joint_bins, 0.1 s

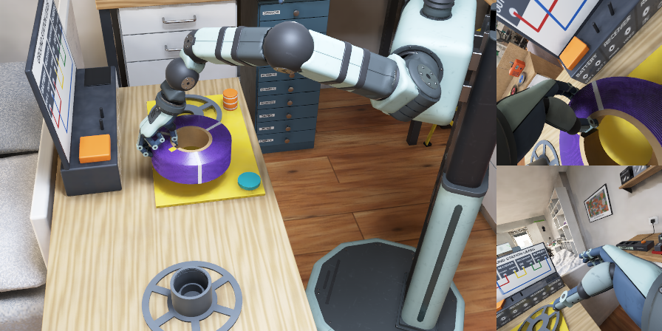R joints 143 83 35 140 1 32 -15, 492 -184 289, 52 81 -27, 86 -47 21, 81, tips 13 -10 103, 18 89 104, 3 90 105, -11 90 102. L joints 127 33 34 81 55 -11 -12, 583 335 121, -19 -12 -97, -82 -53 22, 46, tips 15 -12 105, 20 -71 105, 4 -70 105, -9 -35 47. Torso joints 739. Base. Camera 74 1264 974, 23 -72 -66, -95 -32 1

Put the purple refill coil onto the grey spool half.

128 128 128 128 128 128 128 255 128 128 128 128 128 128 128 128 128 128 128 128 132 132 124 129 123 124 111 98 127 128 127 128 128 128 128 128 128 128 128 128 128 128 128 128
